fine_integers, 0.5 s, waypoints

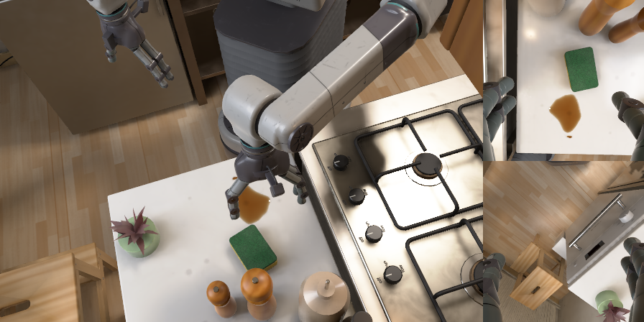R 562 -60 204, 0 0 -100, 0 100 0, 126, tips 0 -75 146, 12 74 147, -12 74 147. L 711 334 171, 19 13 -97, 72 -69 4, 109, tips 0 63 145, 12 -62 147, -12 -62 147. Camera 1008 533 951, -39 -32 -86, -48 87 -10
56194,-6024,20403,0,-31392,42,12610,0,-7487,14559,1152,7361,14675,-1151,7361,14675,71088,33372,17095,-28230,-12078,-3476,10852,0,6343,14541,1152,-6218,14701,-1152,-6219,14701

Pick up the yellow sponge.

56223,-6014,20453,-3,-31404,21,12610,0,-7487,14559,1152,7360,14675,-1151,7360,14675,74567,31184,9904,-26479,-15123,-4372,10943,0,6389,14527,1151,-6226,14615,-1152,-6226,14615
